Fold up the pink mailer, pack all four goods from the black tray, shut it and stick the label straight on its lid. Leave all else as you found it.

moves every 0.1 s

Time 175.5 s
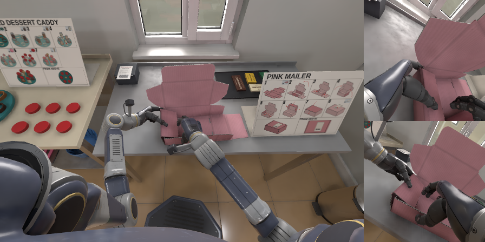C557 R499648330473593525487471595060t514509624i524584625m507585625r490540566l478539559e568633237 L480652353592540498510471405096t518510623i524394624m507393626r490460566l478461560e455634254 E510557

R487502502492498504500t501500500i499500500m500499500e506496526
R489502504492499504500t501497500i500503500m500503500
R492504505491499504500 L501501497
R495506506491499504500 L501500495501500501500t495499499
R497507508491499503500 L501499495
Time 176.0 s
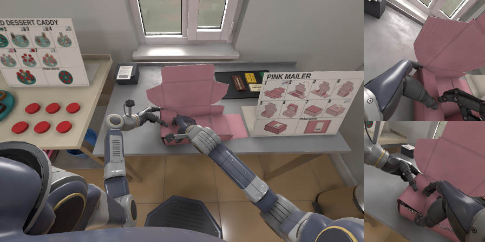C557 R494651332466594508486487598068t515505624i524588625m507588625r490540566l478539559e572630252 L481652352591541498511471405096t517509623i523393624m507393626r490460566l478461560e455634253 E510557

R498505506493500502500 L500498497498502500500t495500499
L498496500492505499500
Rt500502501 L495495502490509499500t499501500
Rt500503501 L494496503493513500500t502502501i501503501
L494497503497516500500t504503501m499502500
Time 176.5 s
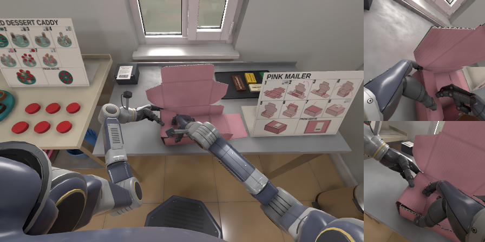C557 R494651334465594504487491599070t515504624i524588625m507588625r490540566l478539559e573628256 L478651352590539479496460409096t515510623i524395624m507392625r490460566l478461560e457633265 E510557

Rt500504500 L494498502498516500500t501502500i500501500
L493500501501515500500t499501500i500499500m499503500
Rt499504500 L494501500506514499500t499501500
Ri499500500 L495503499509511498500
L497505498511508498500m500504500
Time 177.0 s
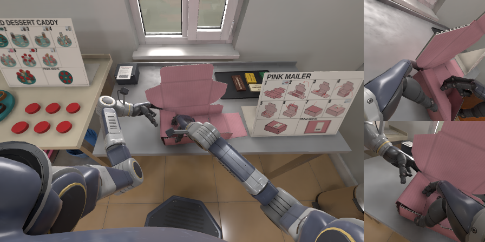C557 R494652333465594504487491599069t515505624i524588625m507588625r490540566l478539559e573628256 L475652352583540460472468410096t515513623i524393624m506393625r490460566l478461560e455629279 E510557

Rt500504500 L499506496512504497500i499501500
L500507494513499496500m500503501
L502506494511494496500i499502501
L505503494506491498500
R502500500499500500500 L506501495502489500500i500503501
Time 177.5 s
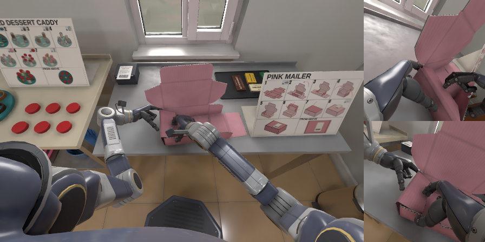C557 R494652333465594503486492599068t515506624i523588625m507588625r490540566l478539559e573628256 L476654351587542474478487403096t515512623i523392623m506394625r490460566l478461560e456632271 E510557

R504500501t500503501 L506500495500490500500i500504501
R506500501498500500500 L506500496500491499500i500504501
R507500501i501500500 L505500497500491499500i500503501
R505500500499500500500t500504500 L504500497500493500500
Rt500503500i500498500m500498500 Lm500499500
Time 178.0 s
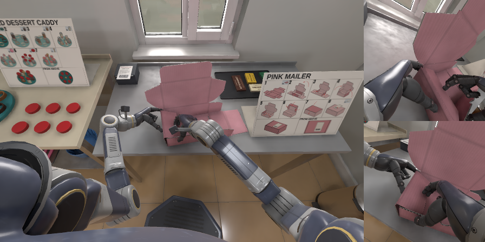C557 R497652334465594501487494599068t514506625i524588625m507588625r490540566l478539559e574628256 L478655351590542487492487401096t515514623i524394624m506395626r490460566l478461560e456634259 E510557

Rt501507500i500495500m500496500r500500498l501501498 Lt500498501i500503501
Rt501510500i499494500m500495500r500500497 L501499499
Rt501506500i500497500m500498500l501501497 Lm500499500
Rt501506500i500497500m500497500r500500497 Li500505501
Rt501503500i500499500m500499500r500500497l500500498 L501499499500499500500t500498501i500506502
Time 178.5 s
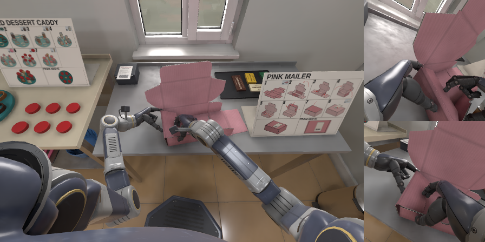C557 R497652334465594500487494599060t514508625i523583625m507583625r490540562l479540556e574628256 L478655351590542488492487401096t515513623i524395624m506394626r490460566l478461560e456634258 E510557

R499500499499501500500t501502500l500500498 L501499498500498500500i500507502
R499501499498503500500t501501500m500501500r500501499l500500499 L501499496500497500500t500497501i499508503
R498501499498504499500t501501500i500501500r500501500l500500501 L502499496500496500500i499508502
R498501498498504499500t501501500r500500501 L502500496500496500500t501497501i499508502
R498501498498504500500m500501500r500500502l500499502 L502500496500496500500
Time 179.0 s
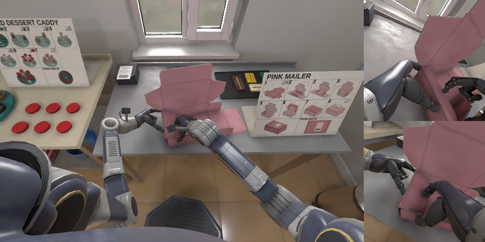C557 R496652333466594499492498600062t514506624i523583625m507583625r491541562l479540556e573628258 L478654350590542493498487401096t514513623i523399626m506394626r490460566l478461560e455634254 E510557

R498501499498504500500l500499502 L501500496500496500500i500505501
R499500499r500500502 L501500497t501497501
Rt502502500 Li500505501
Rl500500501 Lt501497501i499506501
L501499498
Li499507502
Ri500501500r500500501
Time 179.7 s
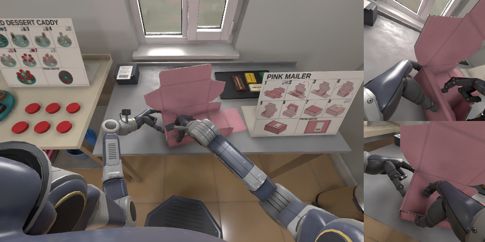C557 R496652333466594499495500600064t513505624i523584625m507584625r491541564l478539558e573628259 L478654349591542495501487401096t515513623i523400626m506394626r490460566l478461560e454634251 E510557

Li500508502
Li500507501
Lt502497501i500506501
Li499504501
Li499505501
Li499505501
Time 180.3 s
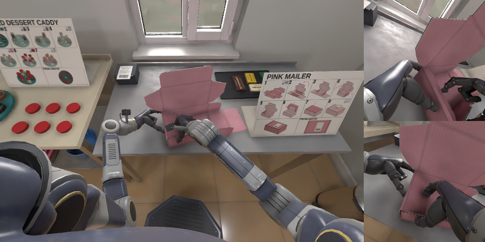C557 R496652333466594499495500600065t513505624i523584625m507584625r491540565l478539558e573628259 L478654349591542495501487401096t515512623i523402626m506394626r490460566l478461560e454634251 E510557

R499502498499497501500 L501500499i500505501
R500506497497494501500 L501500499501499500500i500504501
R500508496497492500500 L500500499
R499508496497492499500
R498508497497493499500 L499499499500499500500
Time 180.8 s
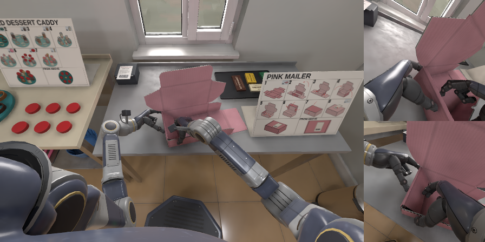C557 R495656332467594490483505598064t515505624i523585625m507584625r491540565l478539558e574627260 L478655349591542496501488401096t516512623i524402626m506394626r490460566l478461560e454634251 E510557

R497508497497493500500 Li499503501
R497507496498494500500 L499500500501499500500t500497501
R498505494499496500500 L499500502502499500500i499502500
R499504493500497500500 L499500502502500500500i500501500
R498503493500497500500 L499500503502500500500i500499499
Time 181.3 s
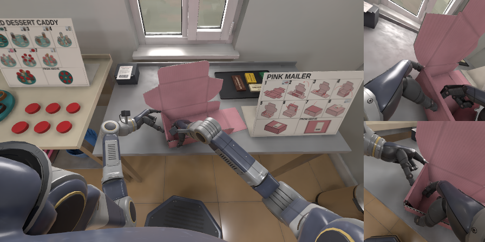C557 R494659329469594485474507596063t515507624i523585625m507584625r491540565l478539558e575626260 L477655350591542497502490401096t515511623i523402626m506394626r490460566l478461560e454634251 E510557

R496503495500497500500e502499502 L500500502502499500500
R494502496t499500500i501503500m500504500e501498505 L501501501502498500500t500498500i501494498
R492501497t500499500 L501501499503497500500i501493498
R491501496 L502501499503497500500
R490501496t500499500r500500501l501500502 L503501499502498500500i500497500
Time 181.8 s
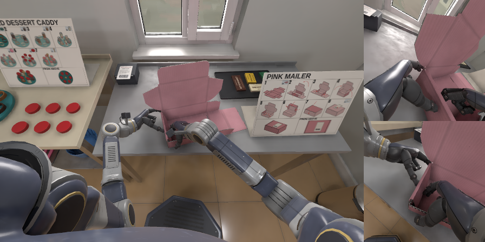C557 R492660328469594485473507596065t515506624i521586625m507588625r491540565l478539558e575626261 L477655351591542503506494400096t516513622i524395624m506394626r490460566l478461560e454634250 E510557

R489501496i503503500 L503502499502498500500
R488501495i503504500 L504502499503497501500
R487502494i505505501 L505503499503497501500t500495500
R488503494i506505501 L506503499502497500500t499494501
R489504494i508506501
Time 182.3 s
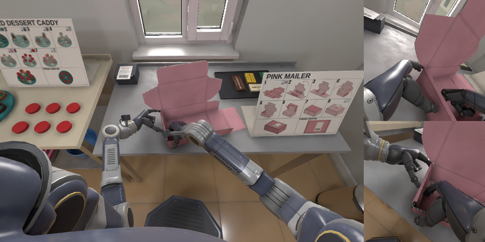C557 R489660328469594486475506597066t515506624i519586625m506588625r491540566l479539560e573626263 L476655351590542506509497400096t514515621i524394624m506394626r490460566l478461560e453634248 E510557

R490506494i509507500 Lt500493502
R493507495
Ri509506500
Ri508506500 Lt502492502
Ri508505500 Lt503493502
Ri509505500
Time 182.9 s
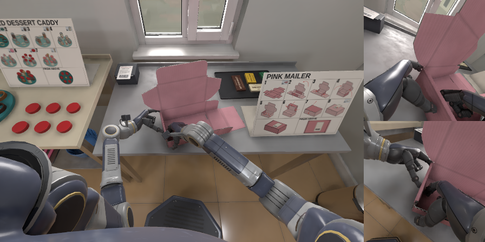C557 R489661328469594486475506597067t515506624i522587625m507588625r491540566l479539560e573626262 L477655351591542506508497400096t513514622i524394624m506394626r490460566l478461560e453634248 E510557

Rt500499500
Ri509505500 Lt503494502
Ri509506500
Ri509506500 Lt504494502
Ri509506500
Rt499501500
hold
R493503495 L506502499501499500500t504494501
R495501496499495501500i509507499 L504502498500500500500t505494501
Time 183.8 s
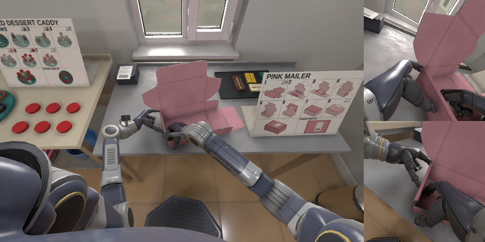C557 R489661328469594486475506597068t515505624i524588626m507588625r491540566l479539560e573626262 L476655351591542505507497400096t514513622i524394624m506394626r490460566l478461560e453634248 E510557

R497500497499493501500 L502501498499500500500
R499497498499493501500 L501501497499500500500t505496501
R501496499t501500500 L502500496499499500500
R503495501i505502500 L503499497499499500500
R505495502500497500500i504501500 L503499497499499500500
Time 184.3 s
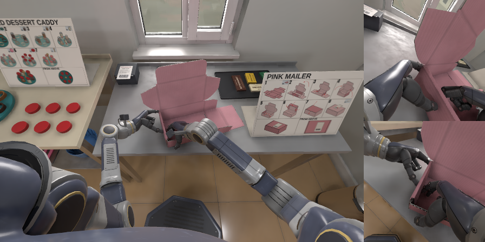C557 R492660328470594483469507595069t515505624i529591625m507588625r491540566l479539560e575626262 L476655349591542502505494400096t517510623i524394624m506394626r490460566l478461560e454634248 E510557

R507495503 L502499497498499500500t501498501
R506497503i502500500 L502499496498499500500
R503498503i500499500 L502499495498498500500t500499500
R500498502i498499500 L502499495
R500499502t499501500i497499500 L502499496499499500500
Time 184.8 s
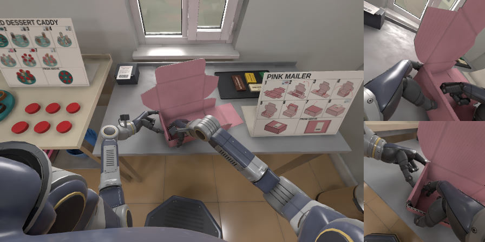C557 R493659330470594483468507594069t515505624i529589625m507588625r491540566l479539560e576625263 L477655348591542503507491401096t517508623i523393624m506394626r490460566l478461560e453634246 E510557

R500499502 L502498496t500500499
R500499502i498500500 L502498495499499500500t499500500
Ri498500500 L502499496
R500500500i497500500 L501499498499500500500t499503501i501502501
Ri497500500 Lt499504501
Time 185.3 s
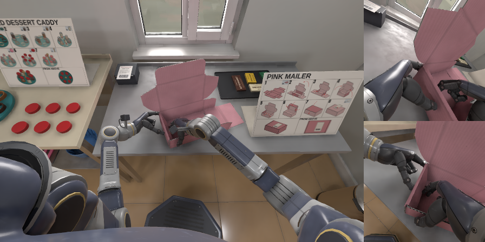C557 R493659331470594483468507594068t514505624i524589625m507588625r491540566l479539560e576624264 L477655346591542503508488401096t515511623i523392624m506394626r490460566l478461560e452634244 E510557

Rt501501501 Li501503501
Ri499500500
Li501503501
Ri500499500
Rt500502500
L503500498
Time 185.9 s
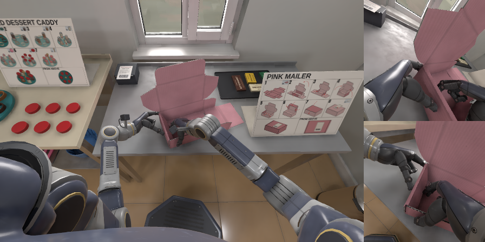C557 R493659331470594483468507594068t515505625i523589625m507588625r491540566l479539560e576624264 L477655346591542503508488401096t515512623i524394624m506394626r490460566l478461560e452634244 E510557

L504500497
R502499498497498499500i501499500 L504499497
R503498496495495498500t501502500
R504498496494494498500
R504498496493495498500i501499500
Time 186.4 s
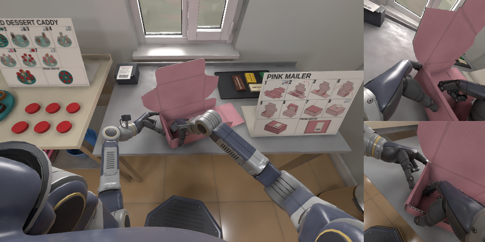C557 R495659330473593474462514591067t516506625i523588625m507588625r491540566l479539560e577623267 L478655346591542503508488401096t515512623i524395624m506394626r490460566l478461560e452634243 E510557

R501500496496496498500 Li500502500
R498503496t500501499i501499500 L500500499i500502500
R496504496e500499502 Li500502500
R496504496499500500500t499501499e500499502 Li499500500
R496504496t499500500e499500501 L501500500
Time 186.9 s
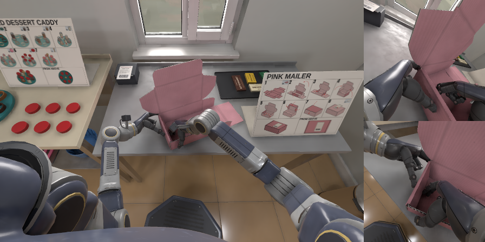C557 R494660328475593471460517590066t515507624i524588625m507588625r491540566l479539560e577621269 L478655346591542503508489401096t513513622i524397624m506394626r490460566l478461560e452634243 E510557

R495504496i501500500 Lt503499500
Li500498500
R499501498t500500501 Lt504499501
R500499499 L500499499t504498501
Lt505498501
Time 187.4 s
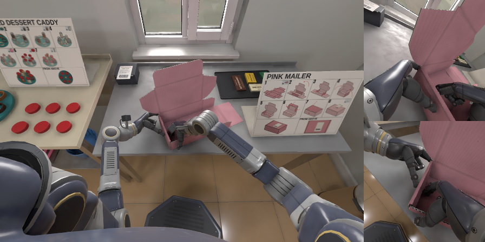C557 R493661327475592471460518590068t514505624i524588625m507588625r491540566l479539560e576622269 L478655346591542502508489401096t513513622i524394624m506394626r490460566l478461560e452634243 E510557

Lt505498500
R500500499t501501500 Lt507498500
Lt505499500
Lt505500500
R498501498 L502500499t502501500
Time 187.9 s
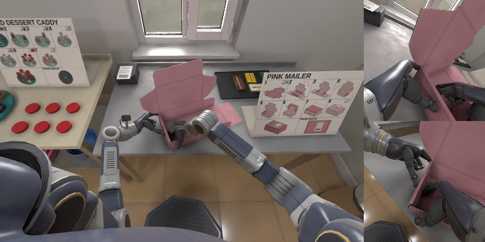C557 R493661327475593471460518590068t515505624i524588625m507588625r491540566l479539560e576622269 L478655346591542502508489401096t515514622i524394624m506394626r490460566l478461560e452634243 E510557

R496502497i500499500 Lt504501499
R495502496 L503501499t502501499
R495502496 Lt504501500
R495503496500499500500 L504501499t503500500
R495503496t501502501i500500501 L505502500t502499500
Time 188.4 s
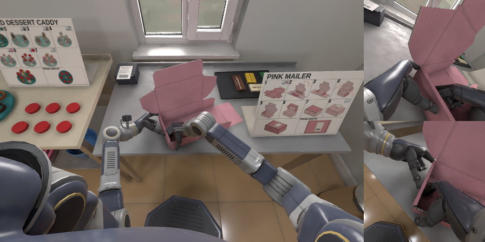C557 R491662326476593472460517590068t515505624i523587625m507588625r491540566l479539560e576622269 L479655346591542503508489401096t516516620i524394624m506394626r490460566l478461560e452634243 E510557

R494503496 L506503500i501500500
R493503495 L506503500
R494503495 L506503500t500497502
Rt501503500 Lt498495502
Ri503502500 Lt503495503i499500500
Lt503494503
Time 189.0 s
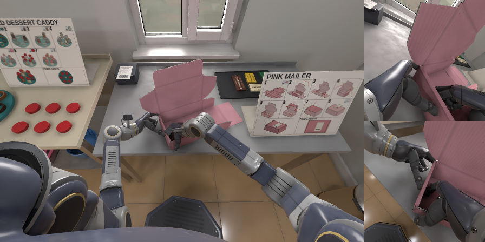C557 R490662326475593472461517591067t515506625i521587626m507588625r491540566l479539560e575622269 L479656347591542501507488401096t515519619i524394624m506394626r490460566l478461560e452634245 E510557

Ri504502499 Lt503493503
R495504496 Lt500492503
R495506496i505503499 Lt503491503
R495507495i505503500
R496508495i506503500 Lt503490503
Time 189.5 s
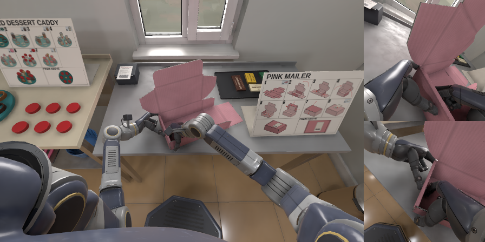C557 R490663327475593473461516591067t516505624i521587624m507588625r491540566l479539560e575622269 L479656347591542501507488401096t515518620i523394624m506394626r490460566l478461560e452634245 E510557

R496509496500498501500i506503501 L504501499501499501500t499490503
R497508496500498501500i507503501m499500501 L502501498t504490504
R498508496500498501500i507504501 L501501498501499500500t504490503i501500500
R498508497501498501500i507504500m498501501 L499500497t500489503
R499508497t499503500i507505500 L499499497500500501500t504490503
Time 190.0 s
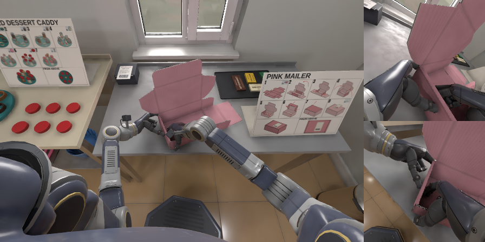C557 R490663327473594477461511591066t516506625i524586626m508587624r491540566l479539560e575624266 L478656346591542500505488401096t515513621i524392623m506394626r490460566l478461560e452634245 E510557

R499507497500498501500i507505500 L498499497t503490503i500502501
Rt498502500m497503502 L498498498500500500500t502492503i500503501
R499506497i506506500 L499498497500501500500i500504501
Rm496503502 L499497497499502500500t499494502
Rt499500500i505506499m496504502 L499497497499502500500t504497502i501504502
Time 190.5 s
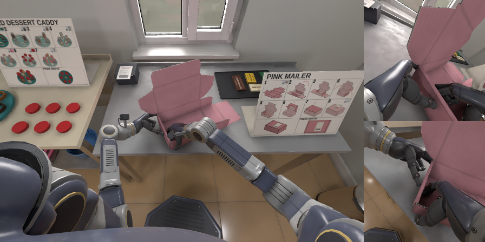C557 R490663327472594478460509591064t515507624i525587626m508587625r491540566l479539560e575624265 L477655345591541497503486401096t515507624i523392623m506393625r490460566l478461560e453634246 E510557

Ri504506499 Lt503499501
Rt499499500i504506499m495504502 Lt502501500i502506503
Ri503506499 Lt503502499
Rt500499500m495505502 Lt505503499i501507502
Lt504503499i501506502
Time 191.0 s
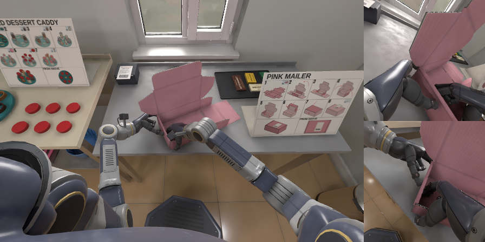C557 R490663327472594478460509591067t514506624i525588625m506587625r491540566l479539560e575624264 L477655345591541496502486401096t519509623i524395624m506393626r490460566l478461560e453634246 E510557

Rt500499500i503506500m496506502 L501499498500501501500t501503500
Lt499502499
Ri502505500 L501500498t497501500
Rt501500500m497506502 Lt496500500i501503501
Rm497507502
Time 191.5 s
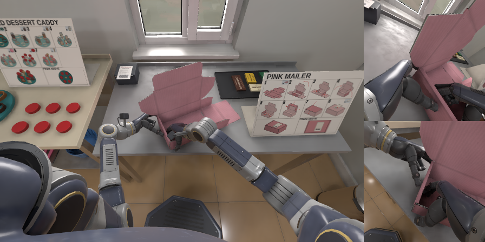C557 R490663327472594478459509591068t515505624i524589626m506587625r491540566l479539560e575624264 L477655345591542496502486401096t516512623i524395625m506393626r490460566l478461560e453634247 E510557

R500508498499500499500
R501509497501500500500 L500499499499501500500i501502501
R502510496503500502500m497508502 L498499500498501500500
R502510496505500502500i502503500 L497499500498501500500
R501510496504500502500i501501500m497508502 L497498501496501500500
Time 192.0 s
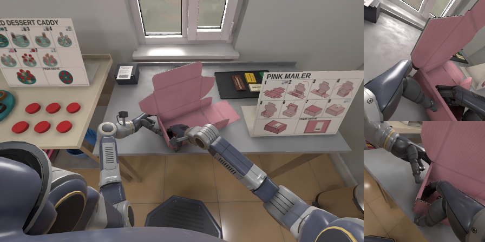C557 R490664326468594487460498591069t515505624i525592625m506587625r491540566l479539560e575627258 L476654345591542493501483402096t515512623i525395625m506393626r490460566l478461560e453634249 E510557

Rm497508502 L497495503491501500500
Ri501499500m498508502 L497493505486501500500i499501501
Ri501498499 L498492504484500500500i499500500
Ri501497499 L499493503486497500500i499498499
Rm498509502 L502495502490491500500
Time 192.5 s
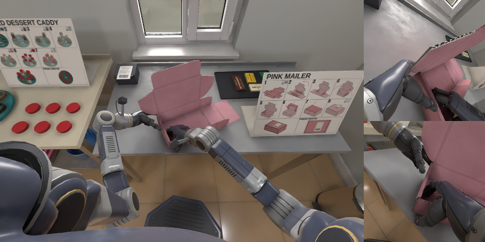C557 R490664326467594489460497591068t515505624i525590624m506587625r491540566l479539560e575628255 L476650347591538487504459409096t515512623i524397625m506394626r490460566l478461560e455634258 E510557

Ri500497500m498510501 L505497500494486500500i500497499
Rm499510501 L507499498499484500500
Ri500497501 L507500498503486500500
Ri500498501 L504500499
L501500500501498500500
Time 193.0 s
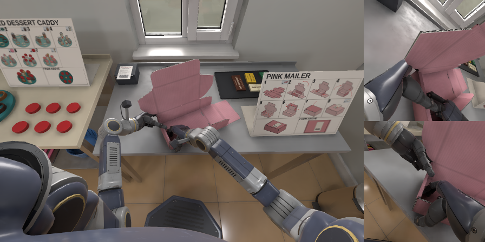C557 R490664327467594489460497591068t515505624i524588625m506588625r491540566l479539560e575628256 L478650348592538506523458412096t515512623i524394624m506394626r490460566l478461560e452634246 E510557

R500507499498499499500m499509502
Ri500499500
hold
Rm499510501
Ri500499500
hold
Rm499511501 L500501500
hold
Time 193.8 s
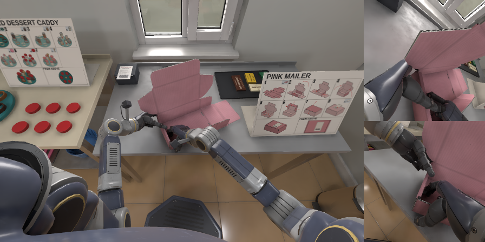C557 R490664326467594489459496591067t515505624i524587625m506588625r491540566l479539560e575628255 L478650347592538506523458412096t515512623i524394624m506394626r490460566l478461560e452634245 E510557

Ri500500501m500511502
hold
Rm500510502
L500503498503498501500
Ri500500499m499509501 L500507495507496502500
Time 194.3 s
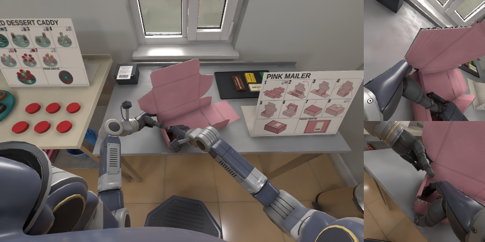C557 R490664326467594489459496591068t515505624i524588626m507589625r491540566l479539560e575628255 L478651347592539508525460412096t515512623i524394624m506394626r490460566l478461560e451634243 E510557

Rm499508501 L500509494509496503500
L500509494509497503500
L500512494509498503500t496500500
Rm498507501 L501514494509498503500t491499500i499502501
Rm498506501 L502513494506499503500t488498501i499503501
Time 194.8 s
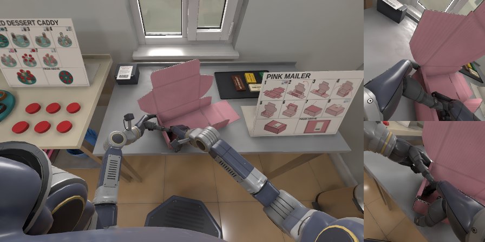C557 R490664326467594489459496591069t515505624i523588625m507590625r491540566l479539560e575628255 L478654346589540520532476408096t530514622i524392624m506394626r490460566l478461560e447632234 E510557

Lt482497501
Rt499500500i501500500 L503510496t478497501i499503501
Rm499505501 Lt475497501i499503501
Lt473497500
R501504499m498504501 Lt471496500
R504499500i502500500 Lt468496500
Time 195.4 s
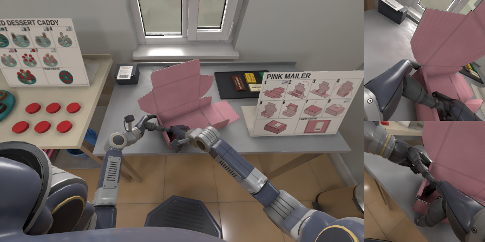C557 R491664326467594488459497591070t514505624i523588625m506591626r491540566l479539560e575628255 L478654346589540521532477408096t530514622i523394624m506394626r490460566l478461560e447631233 E510557

R508497502 Lt465495499
R510496503t501500500i501500500m499500501e507496505 Lt465494499
R508496502i499500500m500498500 L502505498498503501500t469494500i500502501
Rm501495499 L501498501492505499500t467492499
L499495504489505498500t470491499
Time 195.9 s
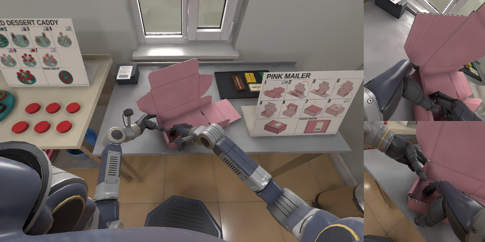C557 R494663327468594487459499591069t515505624i524588625m505590626r491540566l479539560e577627256 L479652346591540513528465411096t512515622i523394624m506394626r490460566l478461560e449632237 E510557

Rm501497499 L497493505490504497500t475491498
L496494503494502498500t484491499
Lt492492500i501501500
Lt498494501
hold
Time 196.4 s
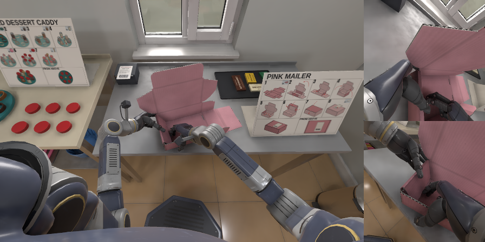C557 R494663327468594487459499591068t515505624i524588625m506588625r491540566l479539560e577627255 L478650347592538508525457413096t498510621i523397625m506394626r490460566l478461560e452634244 E510557

Rt499500500 Lt503496502i501499500
R500500500499500499500 L500500500500502500500t506497502
R498496500497501498500 L497497501496505499500t508498503i501497499
R496491500494502498500t500501500 L495495501492508498500t510500502
R495489499493502497500 L494497501494512499500t510504500i501498499
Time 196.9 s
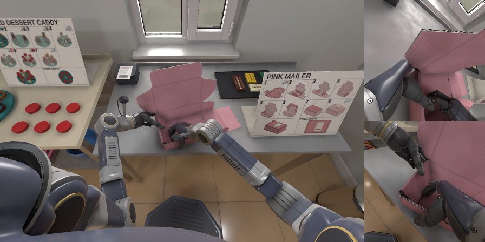C557 R493660327470594482461506592068t515505624i524588625m506588625r491540566l479539560e577626260 L476649347593536497516450415096t509508624i524395625m506393626r490460566l478461560e454634251 E510557

R494489499493502497500 L494498501498515500500t508504499
R494489499493502497500 L494498501500517500500t504504499i500498499
R495490499493502497500i500500501 L494499500502517500500m500501500
R497493499 L495502498507514500500i499497499
L497505496512511500500
